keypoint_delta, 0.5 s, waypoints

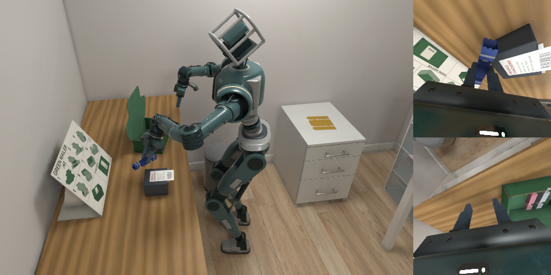R -180 969 1796, -24 97 1, -6 -1 -100, 47. L -304 994 1269, -38 89 -27, 73 11 -67, 23. Base. Camera 1119, 0 56 83, 100 1 0

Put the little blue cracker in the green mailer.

R500500500 L497493666471501527506506541
